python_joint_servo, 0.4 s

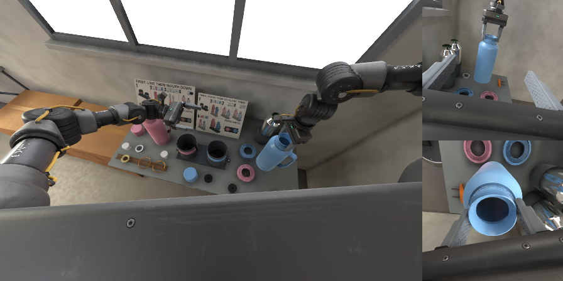R joints 101 53 -117 129 -71 -7 73, 393 -338 348, 0 0 -100, 100 1 0, 68. L joints 66 31 -103 76 5 61 62, 510 42 387, -30 -95 0, -95 30 0, 110. Torso joints 915. Base. Camera 117 -4 873, 49 -3 -87, -6 -100 0
right.servo_j([1.755, 0.926, -2.051, 2.254, -1.240, -0.117, 1.274])
right.gripper.move(0.068)
left.servo_j([1.160, 0.548, -1.804, 1.331, 0.085, 1.060, 1.077])
left.gripper.move(0.110)
torso.move(0.915)
base.move(0.000, 0.000, 0.000)

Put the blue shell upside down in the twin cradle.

right.servo_j([1.930, 0.690, -2.017, 2.274, -1.236, 0.081, 1.425])
right.gripper.move(0.058)
left.servo_j([1.160, 0.549, -1.804, 1.331, 0.085, 1.060, 1.077])
